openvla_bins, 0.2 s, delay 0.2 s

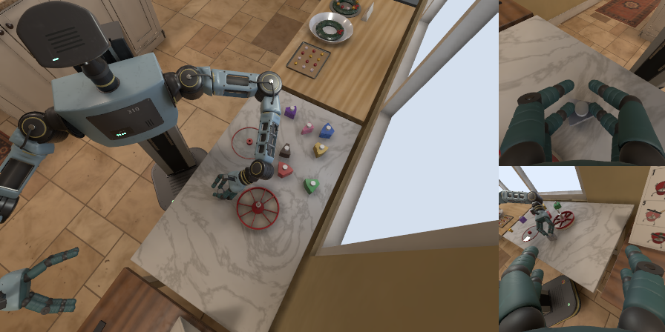R -461 292 573, 82 4 57, 2 100 -10, 112, tips 19 -66 131, 19 66 131, -19 66 131, -19 -66 131. L -126 98 901, -77 38 50, -19 -90 38, 18, tips 19 16 131, 19 -18 131, -19 -18 131, -19 18 131. Base. Camera 946, 1 -39 -92

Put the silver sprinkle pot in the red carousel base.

128 128 128 128 128 128 255 128 128 128 128 128 128 128 128 128 128 128 128 128 128 128 128 128 128 6 128 123 126 128 134 125 128 135 125 128 121 125 128 128 128
